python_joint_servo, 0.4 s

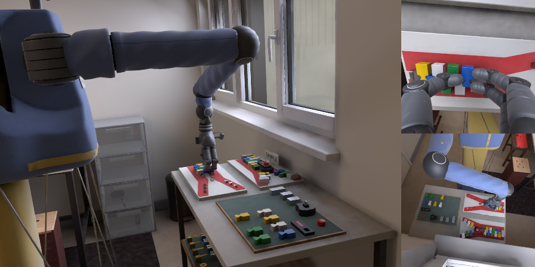R joints 92 8 -114 100 -68 -2 -81, 659 91 41, -1 -1 -100, -15 -99 1, 16, tips 0 -22 159, 15 17 160, -15 16 160. Torso joints 740. Camera 59 -1309 537, 37 90 -21, 92 -39 -7
arm.servo_j([1.607, 0.142, -1.990, 1.738, -1.178, -0.027, -1.411])
arm.gripper.move(0.016)
arm.move_thumb(0.000, -0.022, 0.159)
arm.move_index(0.015, 0.017, 0.160)
arm.move_middle(-0.015, 0.016, 0.160)
torso.move(0.740)

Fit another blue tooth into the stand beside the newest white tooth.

arm.servo_j([1.604, 0.142, -1.991, 1.735, -1.176, -0.030, -1.414])
arm.gripper.move(0.001)
arm.move_thumb(0.000, -0.020, 0.159)
arm.move_index(0.015, 0.015, 0.160)
arm.move_middle(-0.015, 0.014, 0.160)
